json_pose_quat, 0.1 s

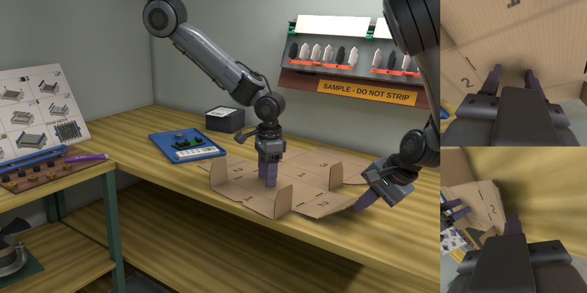R 293 -175 45, -12 54 -83, 18 -81 -55, 0. L 230 104 19, 0 0 -100, -30 -95 0, 54. Base. Camera -419 -751 512, 47 81 -35, 87 -50 0
{"right": {"position": [0.293, -0.175, 0.045], "rotation": [0.287, -0.952, -0.105, 0.030], "gripper": 0.000}, "left": {"position": [0.230, 0.104, 0.019], "rotation": [0.000, 0.989, -0.150, 0.000], "gripper": 0.054}, "base": [0.000, 0.000, 0.000]}

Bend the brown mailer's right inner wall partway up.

{"right": {"position": [0.295, -0.182, 0.038], "rotation": [0.291, -0.951, -0.101, 0.028]}, "left": {"position": [0.230, 0.116, 0.021], "rotation": [0.000, 0.988, -0.152, 0.000]}}
